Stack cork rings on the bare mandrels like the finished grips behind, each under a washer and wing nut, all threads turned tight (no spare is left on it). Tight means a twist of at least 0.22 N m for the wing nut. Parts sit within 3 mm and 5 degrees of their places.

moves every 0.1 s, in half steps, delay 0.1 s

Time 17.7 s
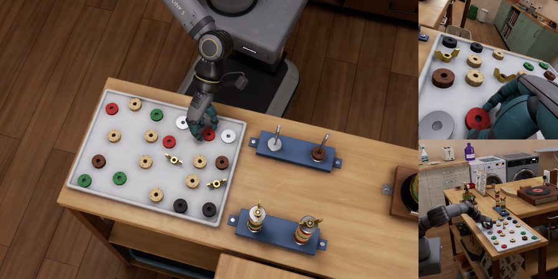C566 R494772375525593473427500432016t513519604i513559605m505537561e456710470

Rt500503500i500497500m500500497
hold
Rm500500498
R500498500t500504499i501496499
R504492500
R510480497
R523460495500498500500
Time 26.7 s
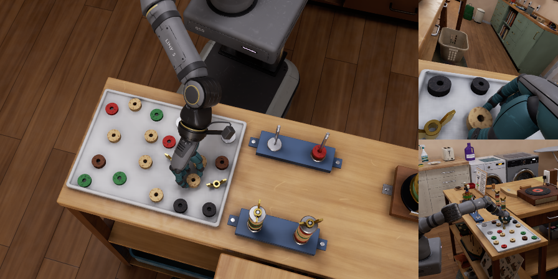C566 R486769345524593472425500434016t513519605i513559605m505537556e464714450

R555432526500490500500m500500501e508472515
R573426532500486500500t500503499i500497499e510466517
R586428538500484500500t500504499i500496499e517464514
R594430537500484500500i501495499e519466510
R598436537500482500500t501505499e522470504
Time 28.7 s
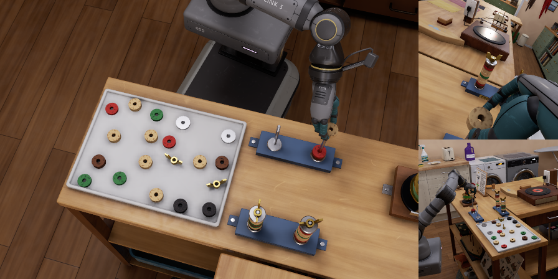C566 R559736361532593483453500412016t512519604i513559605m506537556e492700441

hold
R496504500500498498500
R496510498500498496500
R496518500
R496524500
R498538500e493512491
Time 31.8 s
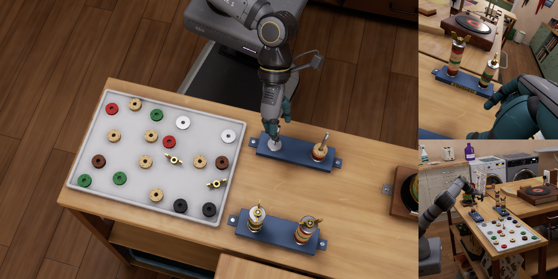C566 R530741363533593482451501413024t513514604i513564605m505537562e470703454

R387542485500504502500e452530531
R393554484e457534525
R397562484e461534522
R403568485500502500500e464536518
R409570484500504500500e468536512
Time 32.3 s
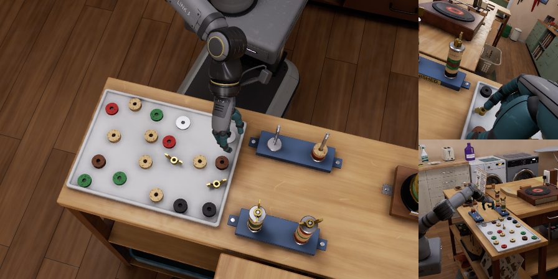C566 R505752360532593482450500413024t513514604i513564605m505537562e460710460

R421570485e475534509
R437562489e479532506
R456550495
R472534497
R486518498
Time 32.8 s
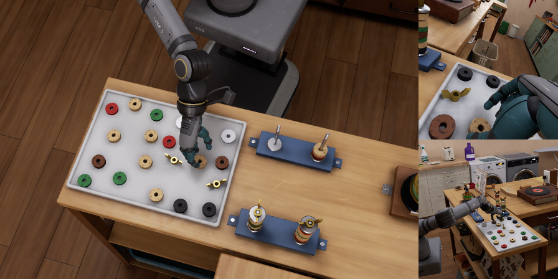C566 R490766357532593481449500414024t513514604i513564605m505537562e456717462

R494506499
hold
hold
hold
R500512500t500503500i500497500
R500524500t500504500i500496500
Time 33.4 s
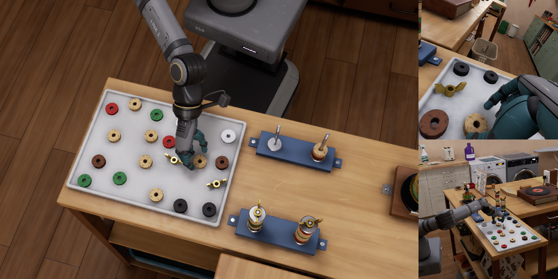C566 R489768357532593481448500414023t513514604i513564605m505537562e455717462

R500526500t500502500i500498500
R500518500
Rt500504499i500495499m500500499
R500502500t500502500i500498500m500500501
Ri500498500m499500500
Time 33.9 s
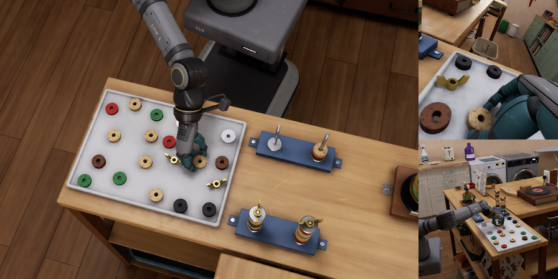C566 R489772357532593481449500414018t513518604i513560605m506536562e455718461

Rt500504500i500496500m500500498
hold
Rt500506499i500494499m500500497
Rt500506499m500500497
R500498500i501494499
R504490500m500500497
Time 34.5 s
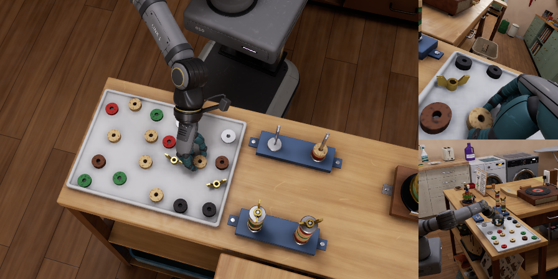C566 R489772357532593481448500414016t513519604i513559605m505537558e455718461

R510480501
R526460501500498502500
R544442503500496502500e513480493
R566426504500494500500
R584418504500492500500
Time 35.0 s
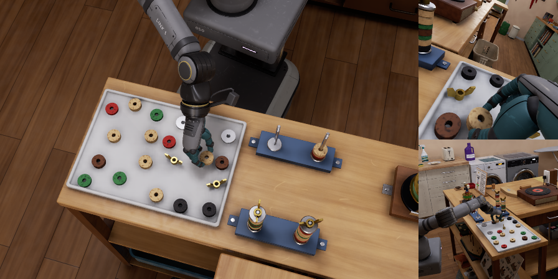C566 R496762357531593482450500413016t513519604i513559605m505537556e458714460

R596416505500490500500
R602420506500490500500
R606426506500490498500e542474469
R610432507500490498500e546478465
R614440507500490500500e551478462
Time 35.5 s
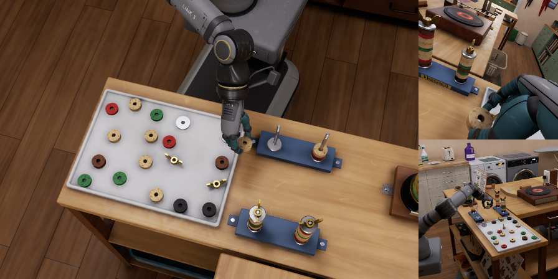C566 R522744358533593485457500410016t513519604i513559605m505537556e467707454

R616446507500490500500e557476460
R620456506500490500500e563478459
R620466506498490498500e567484459
R614478507498492500500e565488463
R600488507500494500500e560494467
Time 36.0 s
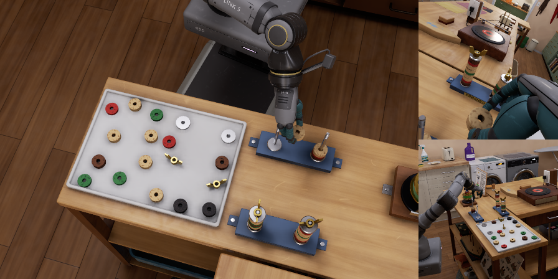C566 R547736360534593487463500407016t513519604i513559605m505537556e481702445

R576496505
R554502504
R528502501498500498500
R510500501
hold
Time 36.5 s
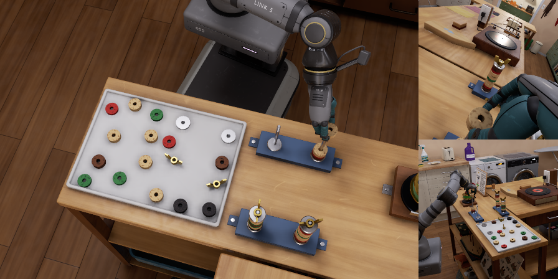C566 R559736360534593487465500406016t513519604i513559605m505537556e488702441

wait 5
R496500500
hold
hold
hold
R498502502
R500508502
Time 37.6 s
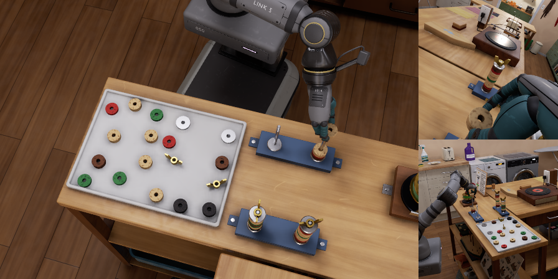C566 R558736360535593487465500406016t513519604i513559605m505537556e488702441

R498516500t501506499
R498526500
R498546500
R498568500e491518489
R498584502e490522485
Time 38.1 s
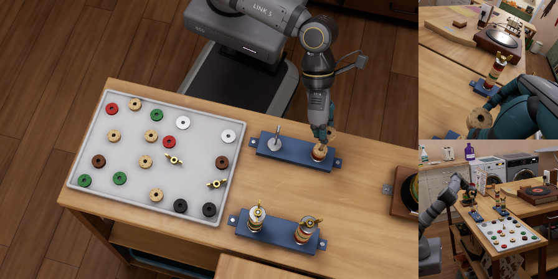C566 R558742360534593487465500406016t513519604i513559605m505537556e487703440

R498588502t501505499i500496499e492524485
R500572502t500502500i500499500
R500550502t500499500i500501500
R498524500t500498500i500501500
Rt500498500i500502500
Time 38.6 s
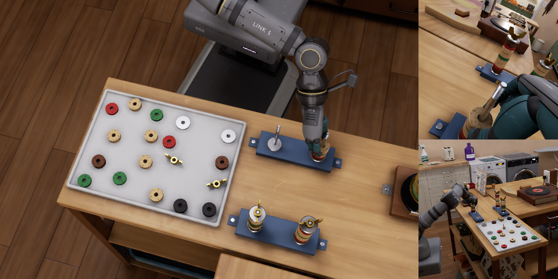C566 R559758360534593487465500406018t513518605i513560606m505537556e486707438

Rt500497500i500502500
Rt500495500i500505500m500500501
Rt500496500m500500503
Rm500500505
hold
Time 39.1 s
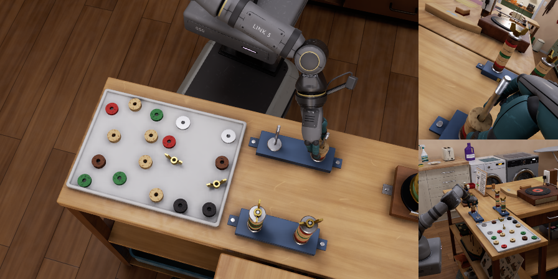C566 R558759360535593487465500406025t513513605i513565605m505536559e486707438

R492488503m500500503
R483472506m500500502
R466454512500504500500
R448442518500510500500t500501500i500499500
R423440525502518500500e460472550
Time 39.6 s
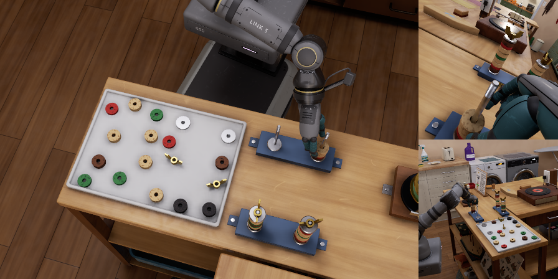C566 R555754361534593486464500407025t513513605i513565605m505536562e483704442

R400448533502524500500e451474563
R383464537502528500500e444480570
R375478538500530500500e443484576
R371494538500530500500e445492576
R371504538500530500500e449498577
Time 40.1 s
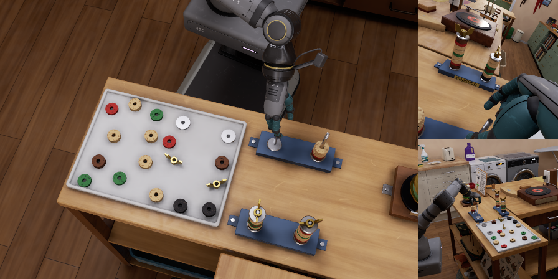C566 R531745369531593480446500416024t513514605i513564605m505536562e471699458

R371516538502530500500e453504575
R373522538502530500500e460508572
R375528536502532502500e462512570
R377532536500532502500
R377538534500530500500
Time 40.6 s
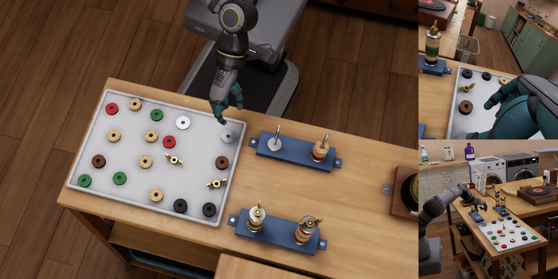C566 R500750378525593473426500433024t513514605i513564605m505536562e461701475

R379542535500530500500
R381548535502530500500
R384552533502530500500e484516549
R394554532502526500500e485518541
R406550528500522500500e486518533
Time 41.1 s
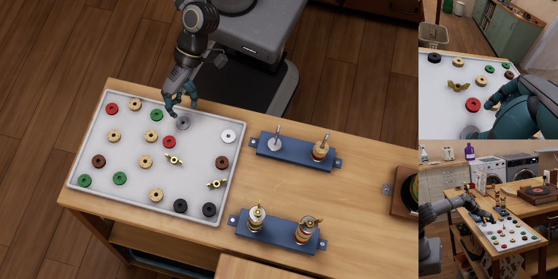C566 R475759385519593468414501450024t513514605i513564605m505536562e457705487

R429544520500514502500e491514523
R450536514500508502500e492512515
R471524507
hold
hold
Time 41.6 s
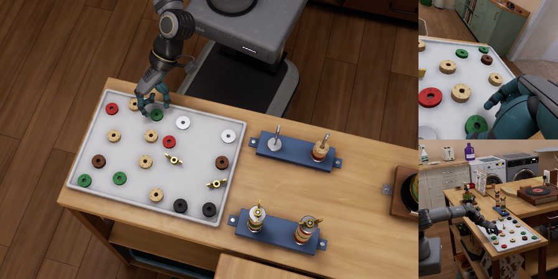C566 R462768389516593467410500457024t513514605i513564605m505536562e455707491

hold
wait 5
R502514500t500504500i500497500
R502526500i500496500
R502526498t500502500i500498500
R500518498i500499500
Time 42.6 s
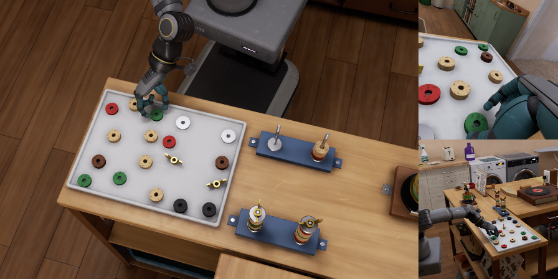C566 R462771389516593467410500457020t513516605i513562606m505536562e455708490

Rt500505499i500495499m500500499
R498504500t500502500i500497500m500500501
Rt500502500m500500501
Rt500504499i501496499m500500499
Rm500500497
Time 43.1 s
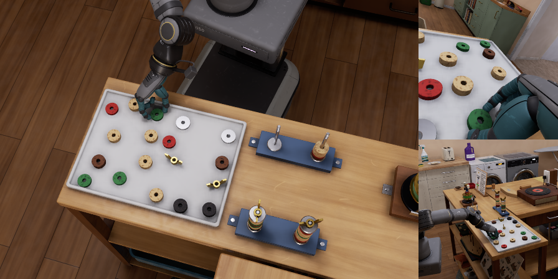C566 R462772389516593467410500457018t513518604i513560606m505536563e455708490

R500500500t500506499i501495499
R504492498i500496499m500500497
R515482496m500500497
R533466490i500495499
R556452482t500504500i500496500
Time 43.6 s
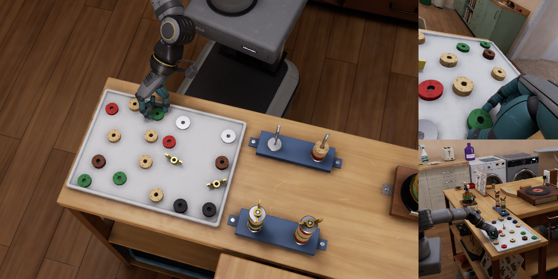C566 R464770388516593467410500457016t513519604i513559605m505536558e455707489

R581442475
R602436469e526472445
R613438467e532470433
R618442467e538470428
R619444465e549468425
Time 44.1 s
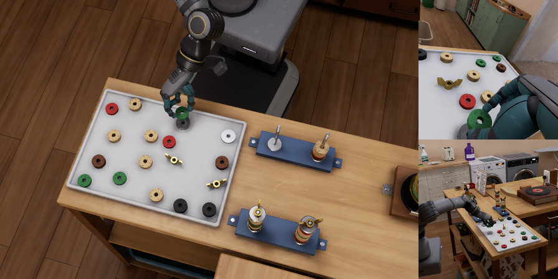C566 R484757382515593467410500457016t513519605i513559606m505536557e462700476

R621446465500498498500t500502499i500497499e555472426
R619450465500486498500i500498499m500500501e550480435
R619454465500472500500t500501500m500500502e541488444
R617456465500462500500t500504499i500496499e534498450
R617458465498456500500t500506499i501495499m500501500e532502449
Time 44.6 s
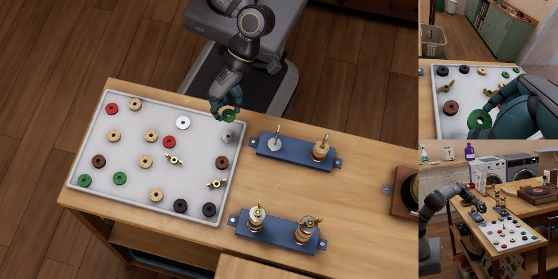C566 R514745373520593470416500445017t513518604i513559605m505536559e472696461

R617462465498454498500m500501498e534506450
R617464465500454498500e536510446
R617468463500452498500m500500498e541514442
R617472463500454500500e547516441
R609480466498460500500e551516445
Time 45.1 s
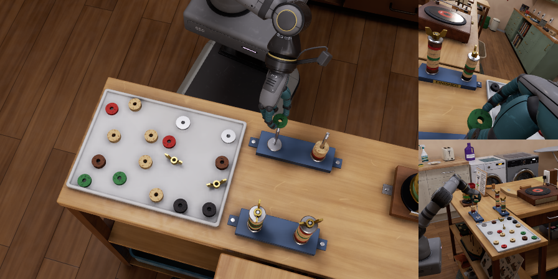C566 R539738366529593478438501421016t513519604i513559605m505537556e481698449

R598486471498470500500e552516452
R575494478498482498500e545514461
R554500484498490498500
R529502491
Rt501503500i500496500
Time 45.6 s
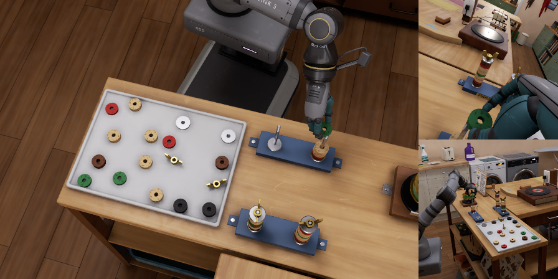C566 R558736361533593483454500411016t513519604i513559605m505537556e491701441

Rm500500501
hold
Rt500504499
hold
hold
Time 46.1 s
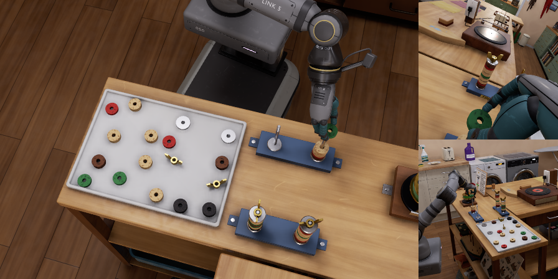C566 R559736360533593483454500411017t513518604i513559606m505537557e491701440

R496498502
hold
hold
hold
R496504500
R496510498
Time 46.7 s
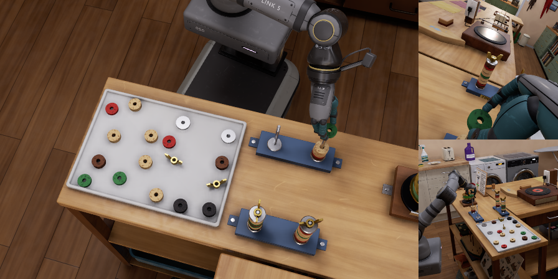C566 R559736360533593483454500411017t513519604i513559606m505537557e491701441

R498518498
R498524500
R498540500
R498558500
R498572500e493518487
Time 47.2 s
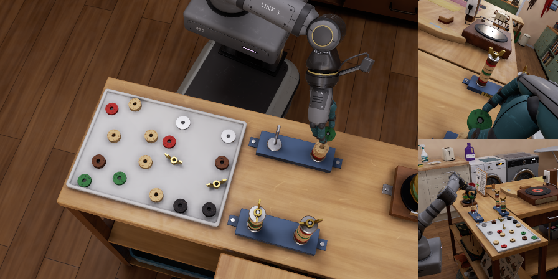C566 R558742360533593483454500411017t513519604i513559606m505537557e490702440

R498574502t500503500i500497499e494520485
R498560502t500501500i500499500e495518487
R498540502t500499500i500501500e499512492
R498520502t500499500i500502500
Rt500498500i500502500
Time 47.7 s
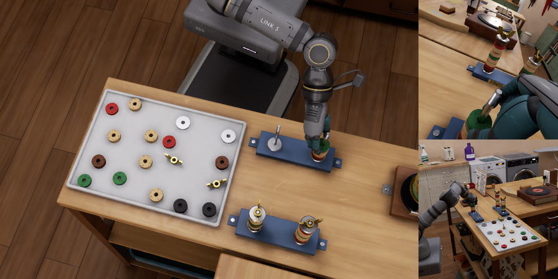C566 R558756360533593483454500411018t513518604i513560606m505537557e489705438

R498500500t500497500i500503500
Rt500495500i500506500m500500501
Rt500497500i500505500m500500503
Ri500503500m500500504
R494496499m500500504
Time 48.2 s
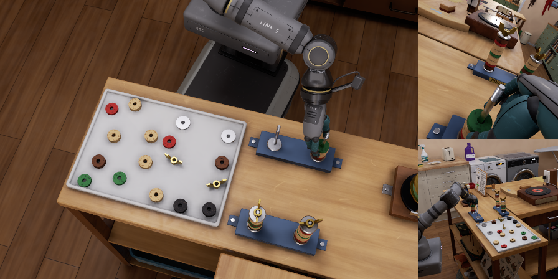C566 R558756360533593483454500411025t513514604i512566606m505537559e489706438

R482488496
R465478492500502500500
R441474487500506500500m500500501
R422474481500510502500t500501500i500499500
R402476477500514500500e461496524
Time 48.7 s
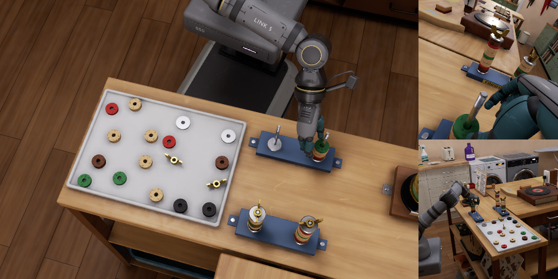C566 R549752358532593482451500413025t513513604i512566606m505537562e485704441

R388478473500518500500e459500525
R380484472500522500500e459502525
R381488470500522500500e465504522
R381494470500522500500e467506520
R381498470500522500500e472508517
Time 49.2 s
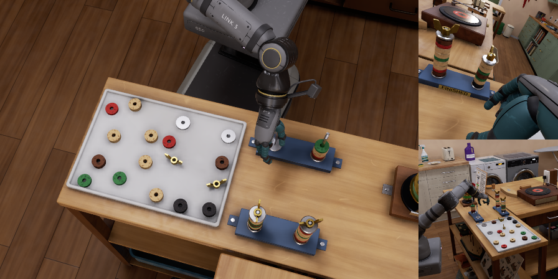C566 R526749352529593478439500420024t513514604i512565606m505537562e476705446

R381504470500522502500e474510513
R381508470500522502500e477512509
R381514470500522502500e479516506
R383520470500522500500e480520502
R385528471500522500500e482524498
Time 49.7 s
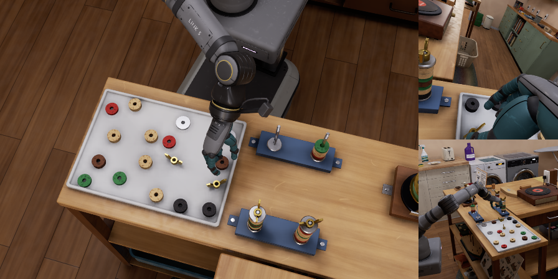C566 R497751344524593473426500433024t513514604i512565606m505537562e471708448

R386534473498522500500e485526494
R388544473498522500500e485532490
R396550476500522502500e487534486
R410552478500518502500
R426550481500512502500
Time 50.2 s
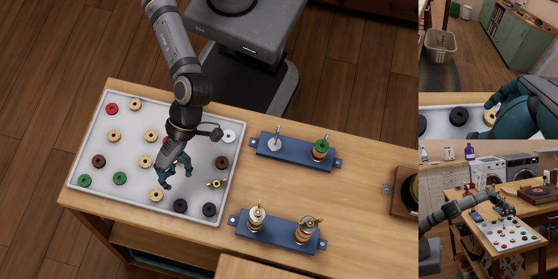C566 R474760339520593469416500445024t513514604i512565606m505537562e467715446

R445542486
R465530492500504500500
R482516496
hold
hold
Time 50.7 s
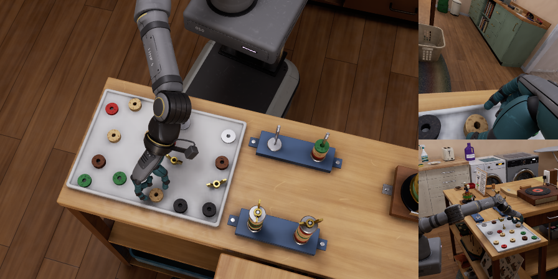C566 R464768336518593469414500449024t513514604i512565606m505537562e466719444

hold
hold
hold
R502498500
hold
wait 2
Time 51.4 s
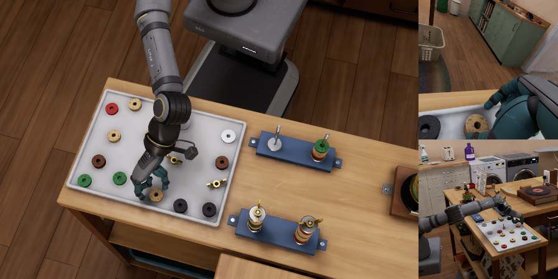C566 R465768336518593469414500449024t513514604i512565606m505537562e467719444

R500512502498498500500t500501500i500498500
R500524504498498498500t500505500i500494500
R498526504
R498518502
Ri500496499
Rt500505499i501493498m500500498
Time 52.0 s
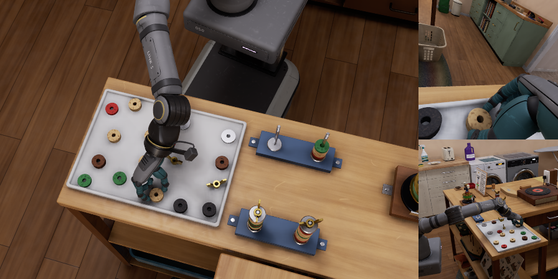C566 R465772337519593468414500448018t513518604i513560606m505537562e466720445

R500500500i501494499m500500497
Rt500506499
Rm500500497
R500498502t500505499m500500497
R506492503
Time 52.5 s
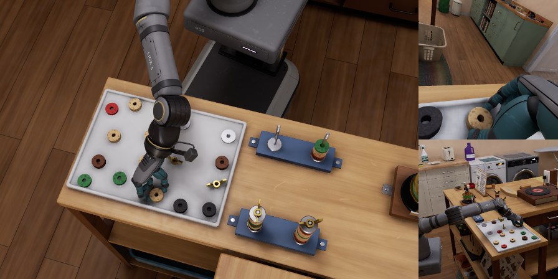C566 R465772337519593468414500448016t513519604i513559605m505537559e466720445

R514482504
R531464508
R553452514e509474507
R578442521e515466508
R596438527e521460506
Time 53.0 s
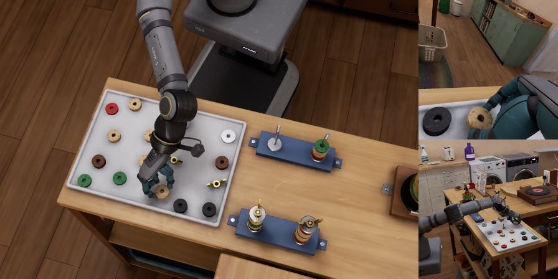C566 R474764339519593468414500448016t513519604i513559605m505537557e467715446

R607438528e530456503
R611440531e534458500
R613444531e539462496
R613446531500498500500e539466494
R615450529500488500500e535472496
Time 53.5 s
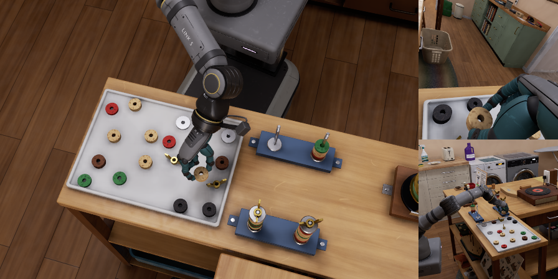C566 R496752345519593468414500449016t513519604i513559605m505537557e475706446

R615454529500478500500e528476499
R615456531502468500500e522482501
R615456531500462500500e520486498
R615460531500460500500
R617462530500460498500
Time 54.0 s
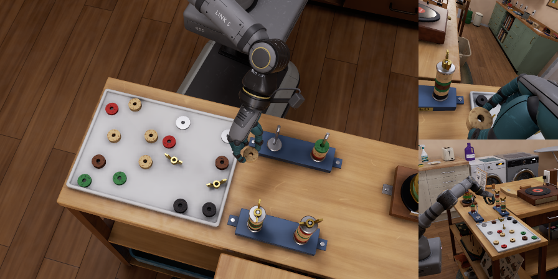C566 R526741352525593473429499430016t513519604i513559605m505537557e480702446

R619466530500460498500
R617470530500460498500e528500481
R609478529500466500500t501505499m500500499e531502479
R594486525500474500500e533502480
R574496519500484500500e530502483
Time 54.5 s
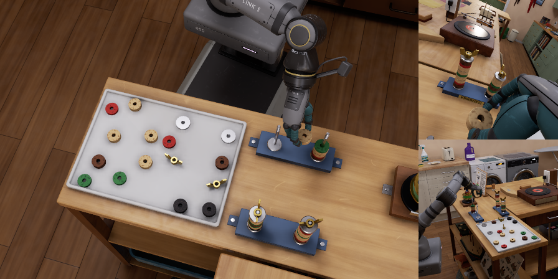C566 R552735359532593481451499413016t513519604i513559605m506537556e487701442

R551500514
R527502507
hold
hold
hold
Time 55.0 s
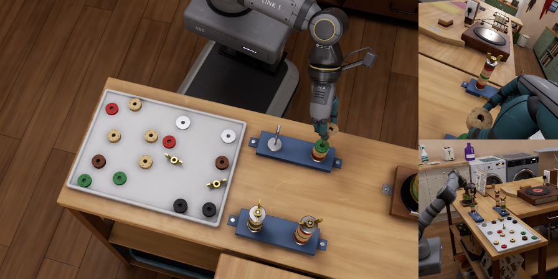C566 R559736360533593482454499411016t513519604i513559605m506537556e491701441

hold
hold
hold
R496500502
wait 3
R498504498
R496510498
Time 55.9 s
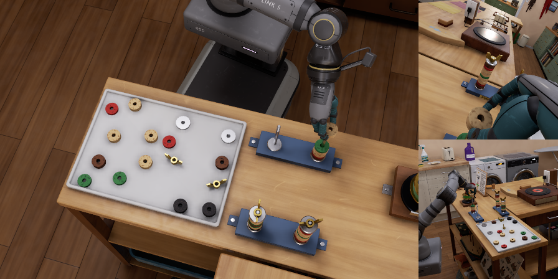C566 R558736361533593482454499411016t513519604i513559605m506537556e491701441

R496518498
R496524500
R498538502
R498550502
R498562500
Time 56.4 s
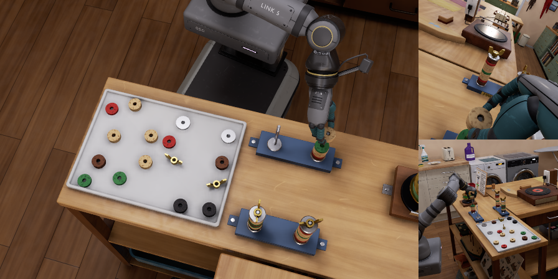C566 R558743360533593482454499411016t513519604i513559605m506537556e490702440

R498564500t501503499i500496499e491520487
R498554500t500501500i500499500
R498536500t500499500i500501500
R498518502i500502500
Rt500498500i500502500
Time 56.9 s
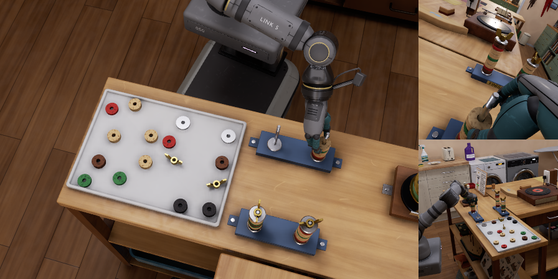C566 R558754360533593482454499411019t514517604i513560605m506537556e489705438

Rt500498500i500503500
Rt500496500i500504500
Ri500504500m500500503
Ri500503500m500500505
R496494502t499499500
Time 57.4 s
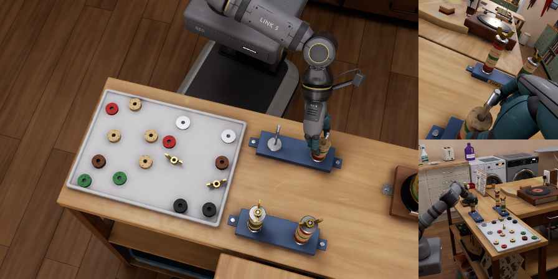C566 R558754360533593482454499411024t513514604i513565605m506537558e489705438

R483484506m500500504
R466474512
R445464520500506500500
R425462526500510500500i500499500
R404464527500516500500t500501500e445482556
